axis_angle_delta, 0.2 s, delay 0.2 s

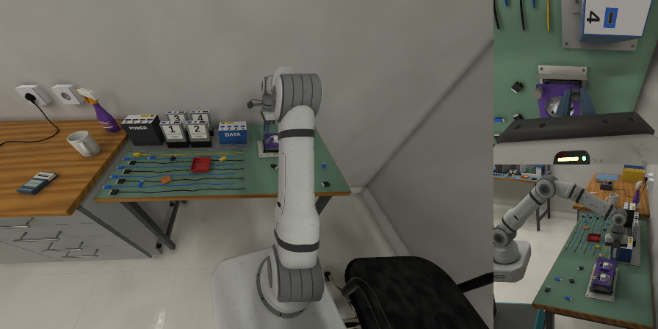R 672 -139 94, 1 0 -100, 100 -9 1, 17. Camera 1 131 590, 67 -17 -72, -24 -97 0

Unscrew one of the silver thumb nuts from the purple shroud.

position: 0.0 0.0 0.0; rotation: -0.01 0.00 1.00 50.0; gripper: 0.0
